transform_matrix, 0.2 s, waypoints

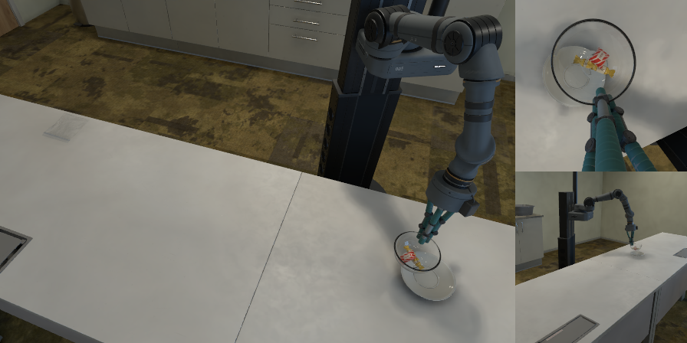R 620 -58 114, 17 -16 -97, -21 -97 12, 7. Base. Camera 1133 -562 975, -68 6 -73, 10 100 -1
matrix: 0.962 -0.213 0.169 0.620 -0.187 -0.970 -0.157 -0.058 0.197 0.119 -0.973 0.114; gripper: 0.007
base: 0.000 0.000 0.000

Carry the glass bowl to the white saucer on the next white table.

matrix: 0.962 -0.211 0.171 0.631 -0.184 -0.970 -0.158 -0.031 0.200 0.121 -0.972 0.104; gripper: 0.005
